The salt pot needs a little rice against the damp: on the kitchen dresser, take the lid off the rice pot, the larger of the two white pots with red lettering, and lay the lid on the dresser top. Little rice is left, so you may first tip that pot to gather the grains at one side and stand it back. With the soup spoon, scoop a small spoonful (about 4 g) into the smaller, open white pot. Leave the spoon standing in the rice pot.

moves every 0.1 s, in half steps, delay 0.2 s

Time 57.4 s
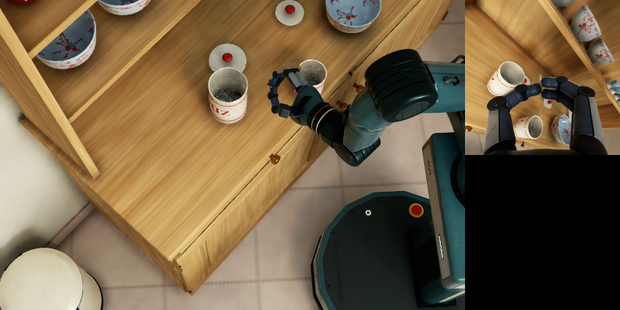C571 R520811398434530569531428562000t500491608i510505609m490505609e567738362

R400486497485498508500
R409492502481498511500
R445512508470498517500
R482528515461500520500
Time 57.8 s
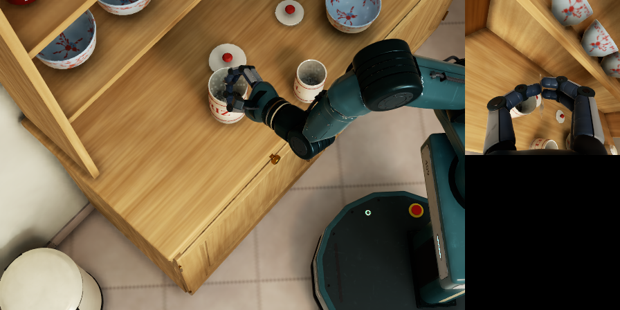C571 R498808397433534565535437569000t500491608i510505609m490505609e562737365

R502524514472500514500
hold
hold
hold
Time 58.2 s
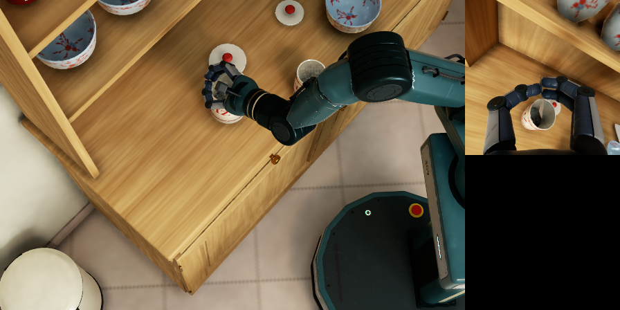C571 R490812399428540557541458581000t500491608i510505609m490505609e561740370

R502500498498500500500
R504504501496500501500
R512534514487500506500
R518570528476500514500
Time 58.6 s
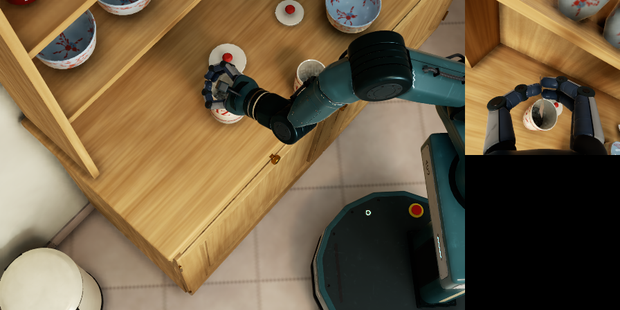C571 R490812399428540557541459581000t500491608i510505609m490505609e561740370

R518584528472500514500
R513578518477500512500
R507560507487498506500
R502542498498498500500e495540505
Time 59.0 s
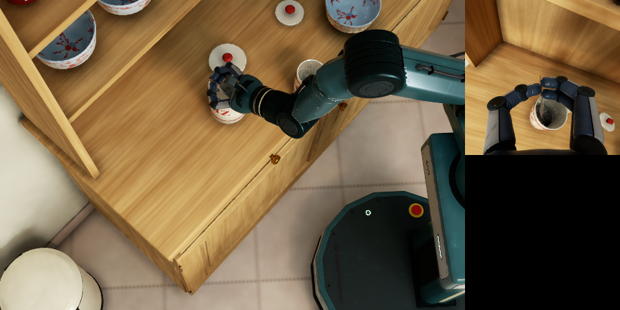C571 R493825404425543551544474586000t500491608i510505609m490505609e559748375

R499524492513500494500e492528489
R498516490528500486500
R502526498549500474500
R502538500566500466500
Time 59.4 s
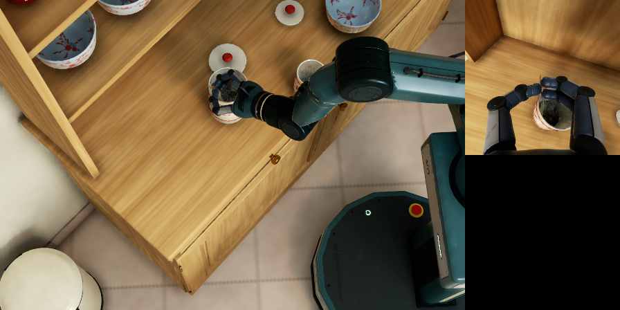C571 R493835404425543550544476587000t500491608i510505609m490505609e557757376

R472536448581500459500
R443530389592500454500
R437534368596502451500
R447538381588502456500
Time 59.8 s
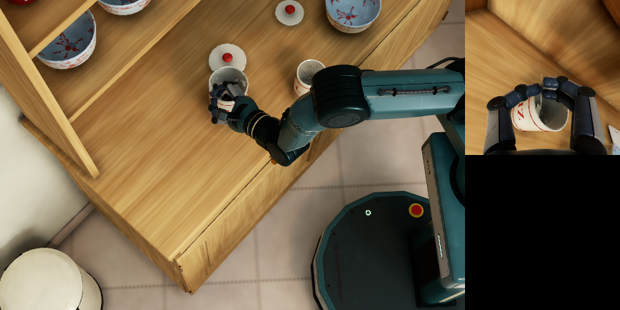C571 R490841401433532567532432566000t500491608i510506610m490505609e546768365

R467526414560500471500
R484508448530500485500
R495490483
R503480506498498500500
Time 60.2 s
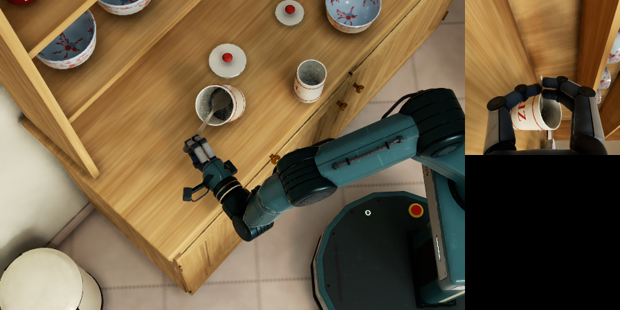C571 R479848377440507579507401513000t500491608i510505609m490505609e537792341

R512480523
R517486532
R515492530504500499500
R512498524510500497500
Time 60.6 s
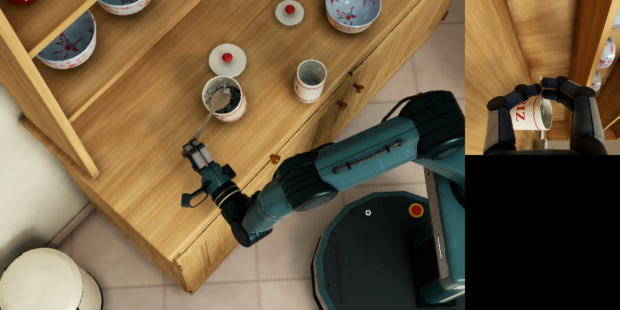C571 R479845376439505579505401510000t500491608i510505609m490505609e537790340

R508516513526500486500
R505532507539502480500
R504524501530500485500
hold
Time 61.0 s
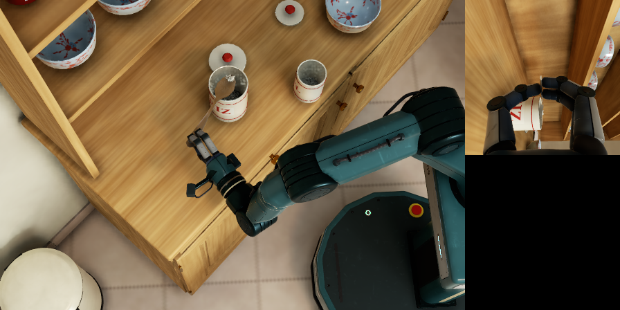C571 R481846381439501580500400501000t500491608i510505609m490505609e537792343

R504498501502500500500
hold
hold
hold
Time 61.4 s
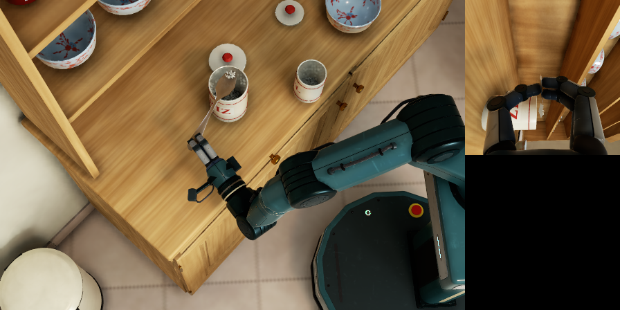C571 R482849381440494579494401488000t500491608i510505609m490505609e538799343

hold
hold
R519488503498500500500
R535480505496500503500
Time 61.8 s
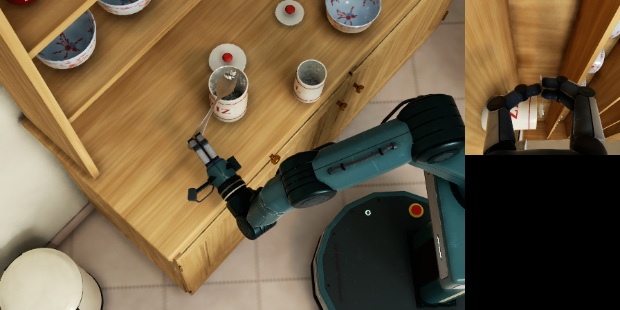C571 R482849381440494580494401488000t500491608i510505609m490505609e538800343

R546478507494500503500
R554482510494500503500e508466501
R564486510t500514489i500486490e516474500
R575492513e513482494
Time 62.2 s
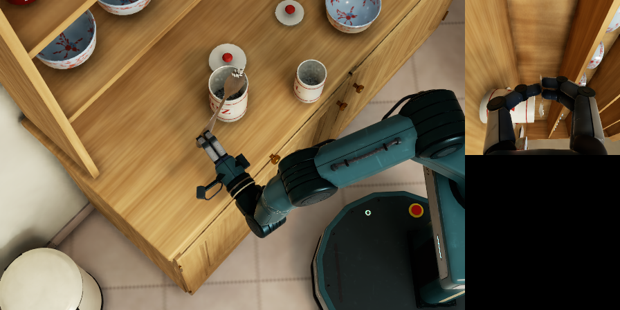C571 R486847382439495579495401490000t500491608i510505609m490505609e538793342

R579494512498502502500e513488490
R579498512
R577496513498500502500
R577496513
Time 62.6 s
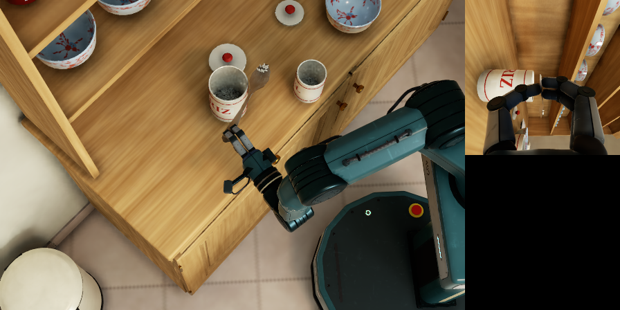C571 R502844385439497579496400493000t500491608i510505609m490505609e541789341

R573498511498502502500
R566498510496502503500
R558498509496502503500
R548496509496502503500
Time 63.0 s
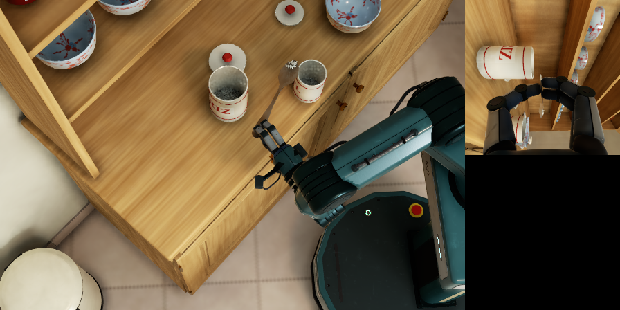C571 R518844387439497579497400494000t500491608i510505609m490505609e545789337

R527498506
R510500502
hold
hold
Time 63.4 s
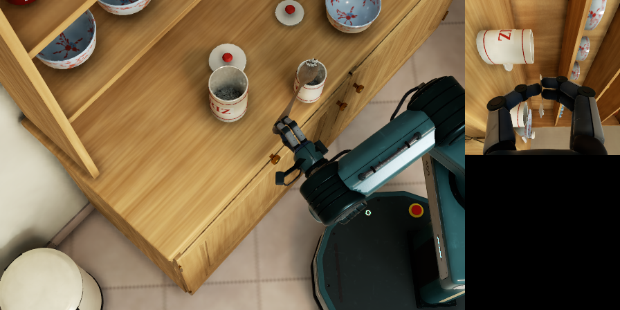C571 R528843389439499579499400497000t500491608i510505609m490505609e547790333

hold
R502498502
hold
R504500501
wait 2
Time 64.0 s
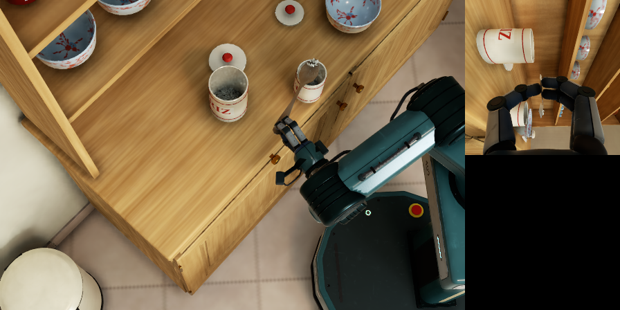C571 R528844389439499580499400497000t500491608i510505609m490505609e547790333

hold
R503494504489500506500
R505490507476500512500
R510482515468500517500
R511472521465500520500
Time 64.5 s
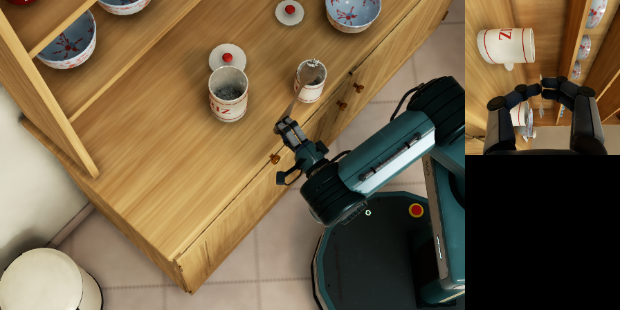C571 R528844389439499580499400498000t500491608i510505609m490505609e548789333

R514458528459500520500
R517450534455500523500
R520446535453500525500
R519450533457500523500
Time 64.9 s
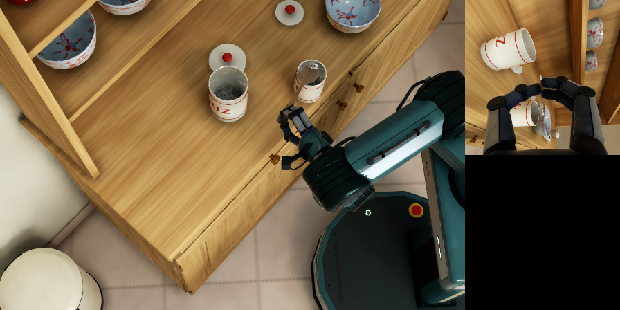C571 R530838393438514578513405528000t500491608i510505609m490505609e548776338

R513468520474500514500e532440548
R505488507
hold
Ri500487491
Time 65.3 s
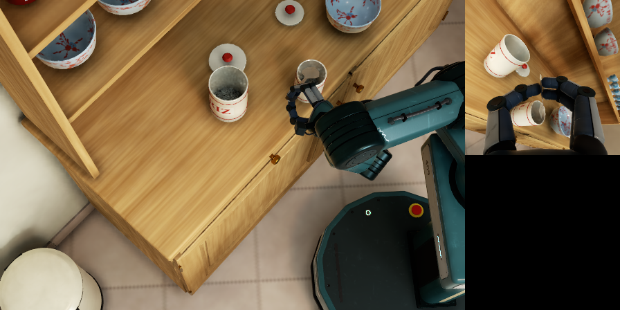C571 R533829399436527572527420554000t500491608i510505609m490505609e552759350

hold
R502498500500500500500
hold
hold
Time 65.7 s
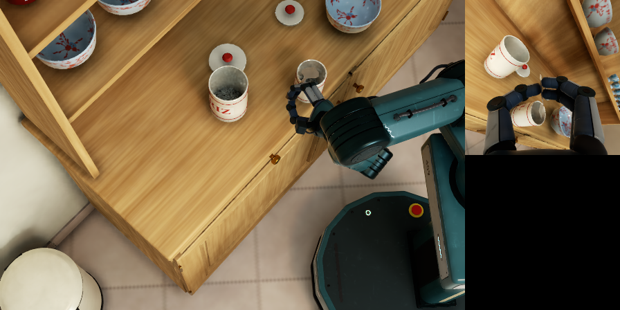C571 R533829399435527572527420554000t500491608i510505609m490505609e553759351

R495460495
R482424489498502500500e556404522
R457426486494502503500e569402540
R436446490493500505500e547434541
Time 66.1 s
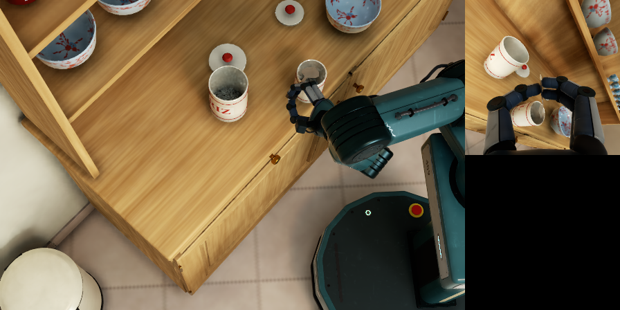C571 R533825399435527571527420554000t500491608i510505609m490505609e554755351

R414466493493498505500e511466533
R404480492491500505500e494484525
R400486491491500505500e482494517
R404486492491498505500e476500514
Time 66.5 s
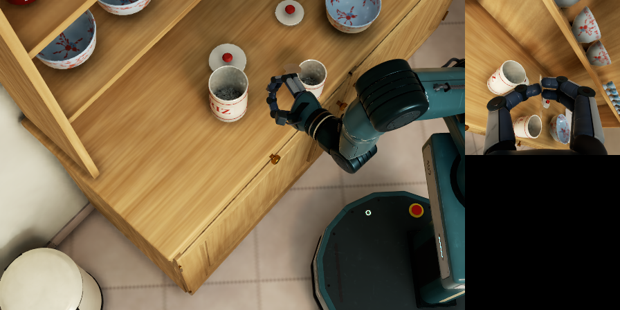C571 R520813396435529571529424558000t500491608i510505609m490505609e563740359

R406486492491498505500
R412492493489498506500
R435516498483498509500
R464540505476498512500
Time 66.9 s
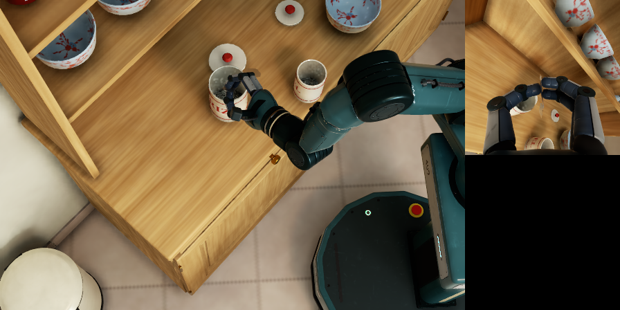C571 R501810395434531569532429563000t500491608i510505609m490505609e558740362

R495554517472500514500
R515560530472500514500
R522568535474498514500
R521572533477498512500
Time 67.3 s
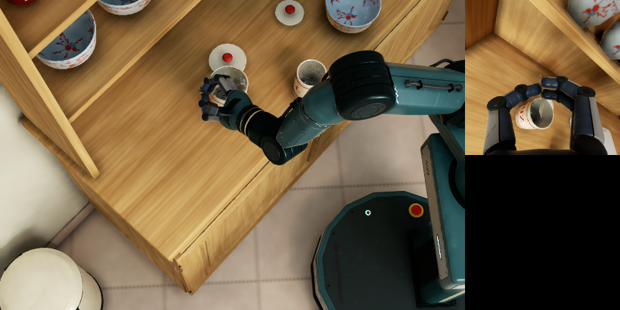C571 R489817396432537563537443574000t500491608i510505609m490505609e554745365

R516562524485500506500
R510546515494500503500
R505530505502500500500
R504520501506500497500t500511492i500490494m500491494
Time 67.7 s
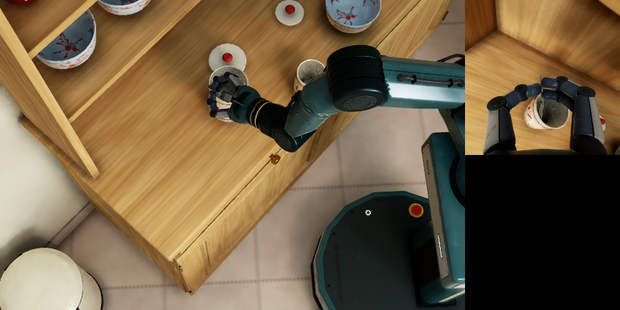C571 R492832402428541557541459582000t500491608i510505609m490505609e553755372

R504508499506500497500t500504497i500496498m500497498
Rt500499500i500501500m500501500
Rt500498500i500502500m500502500
Rt500497500i500504500m500503500
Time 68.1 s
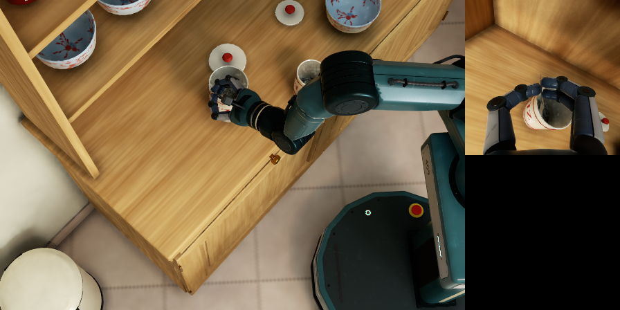C571 R492837403429540557541457581000t500491608i510505609m490505609e552759372

R502500498t500496500i500504500m500504500
Rt500489500i500513500m500513500
Rt500482500i500520500m500520500
Rt500484501
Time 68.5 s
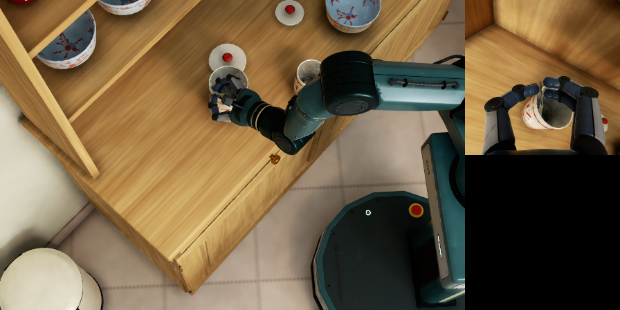C571 R493837403429540558541457580007t500488608i510509609m490508609e552759372

Rt500491501
Rt500497500
Rm500502500
hold
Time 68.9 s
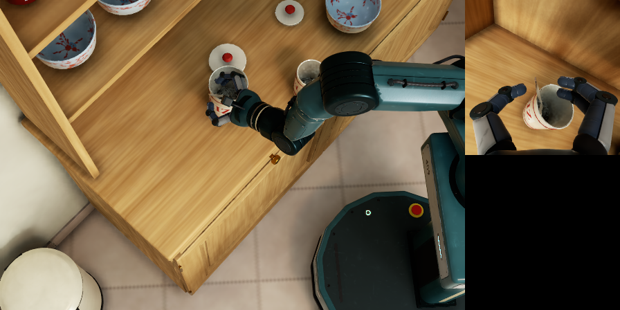C571 R493837403429540558541457580042t500471609i510527610m490526609e552759372

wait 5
R502498498
hold
hold
hold
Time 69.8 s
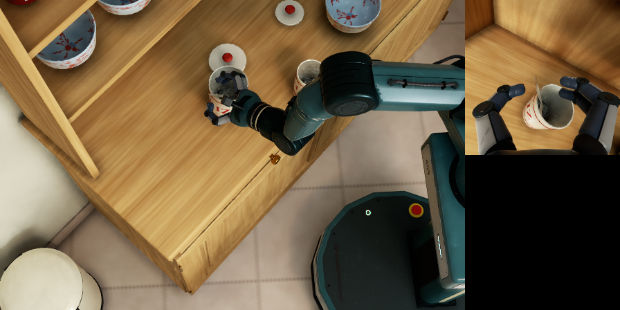C571 R492837403429540558541457580044t500470609i510528609m490528609e552759372

hold
R516494487
R531490475
R536488470
R538484472
R540468470e524468474
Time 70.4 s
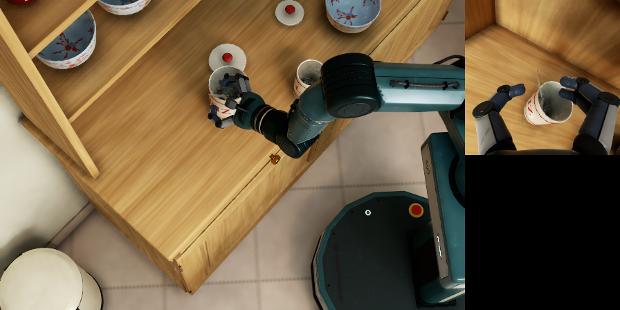C571 R495836401429540558541457580044t500470609i510528609m490528609e552758370

R543452465
R547442463
R544442467
R525462480
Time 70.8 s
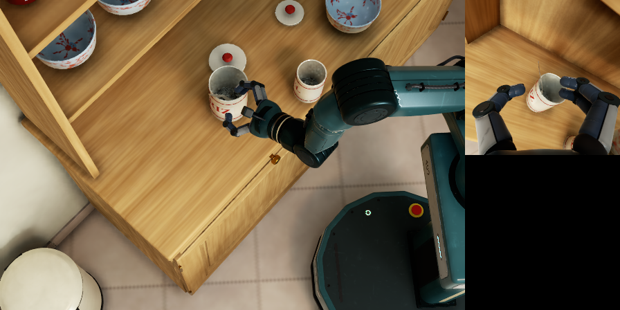C571 R504829394429540557540457581044t500470609i510528609m490528609e557751364

R509486493
hold
hold
hold
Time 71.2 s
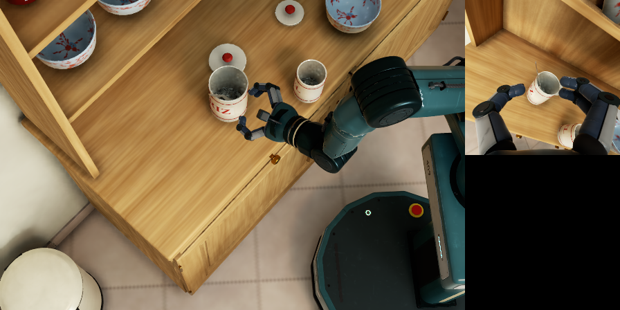C571 R510821389429540557541457581044t500470609i510528609m490528609e562743361

hold
R502498500
hold
hold
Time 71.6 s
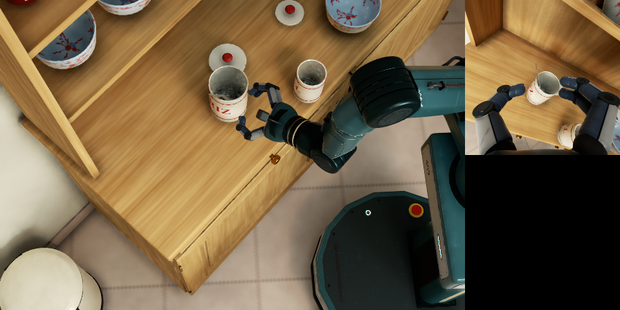C571 R510822389429540558541457580044t500470609i510528609m490528609e562743361

hold
hold
hold
hold
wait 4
